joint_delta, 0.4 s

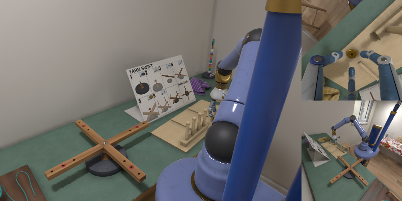R joints 76 45 29 90 -26 51 -61, 349 -430 878, 1 0 -100, 92 40 1, 50, tips 0 -33 147, 29 16 147, -29 16 146. Torso joints 530. Base. Camera -169 472 1471, 67 -58 -47, -65 -76 1

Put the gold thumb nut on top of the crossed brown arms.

R489529483507487463510501t500500500i500500500m500501500 B500500500
